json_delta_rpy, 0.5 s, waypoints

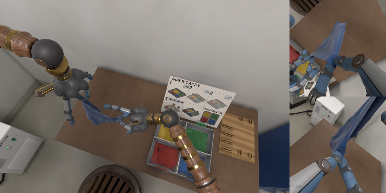R 481 -44 311, -14 88 -45, 98 5 -20, 0, tips 0 -1 180, 116 0 177, -3 12 183, -115 0 177. L 482 115 468, 0 1 -100, -14 99 0, 0, tips 0 3 176, 115 0 177, 4 -11 180, -116 0 177. Base. Camera 257 -259 1090, 45 15 -88, 31 -95 0

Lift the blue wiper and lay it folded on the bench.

{"right": {"position": {"x": -0.1, "y": 0.3, "z": -0.2}, "rotation": {"roll": 0.0, "pitch": 0.0, "yaw": 0.1}, "thumb": {"thumb_x": 0.0, "thumb_y": 31.7, "thumb_z": -22.8}, "index": {"index_x": 0.3, "index_y": 0.0, "index_z": 0.4}, "middle": {"middle_x": 2.5, "middle_y": -50.9, "middle_z": -42.0}}, "left": {"position": {"x": 0.3, "y": -0.1, "z": -0.2}, "rotation": {"roll": 0.0, "pitch": 0.0, "yaw": -0.2}, "thumb": {"thumb_x": 0.0, "thumb_y": -25.0, "thumb_z": -19.5}, "index": {"index_x": -0.2, "index_y": 0.0, "index_z": 0.5}, "middle": {"middle_x": -4.0, "middle_y": 44.2, "middle_z": -37.0}}, "base": {"forward": 0.0, "left": -0.1, "turn_left": 0.0}}
